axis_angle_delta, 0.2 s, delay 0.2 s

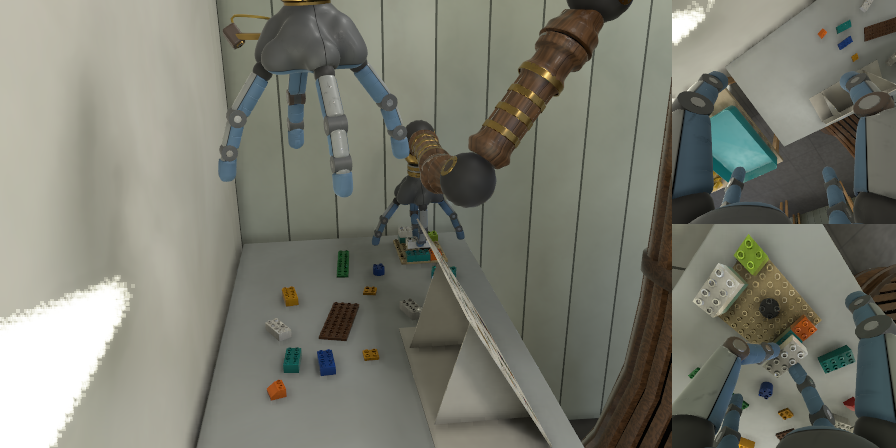R 310 -612 71, 1 0 -100, 21 98 0, 25, tips 0 -22 178, 116 0 177, 0 23 178, -116 0 177. L 774 152 551, 0 0 -100, 0 -100 0, 195, tips 0 110 179, 110 0 179, 0 -110 179, -110 0 179. Camera 964 912 769, -25 -90 -37, -96 28 -5

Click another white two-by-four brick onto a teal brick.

right position: 0.0 0.1 -0.9; rotation: -0.91 0.00 -0.41 0.2; gripper: 1.1; thumb: 0.0 1.9 -1.1; index: 0.0 0.0 0.0; middle: -0.1 -2.7 -1.6; ring: 0.0 0.0 0.0
left position: 0.0 0.0 0.0
